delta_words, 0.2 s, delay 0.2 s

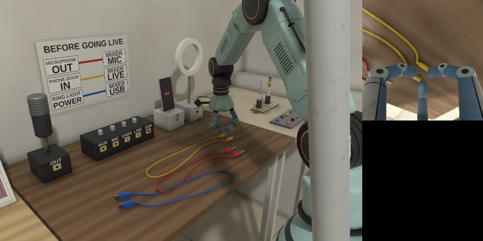R 158 461 1030, 5 100 -5, 62 0 78, 23, tips 0 -20 132, 17 9 132, -17 10 132. Base. Camera 493, 0 38 93, 100 0 0

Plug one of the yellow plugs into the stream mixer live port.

R left 9 down 22 near 7 tipnear 1 cw 6 tipright 2 open 1t500500500i501501500m499500500
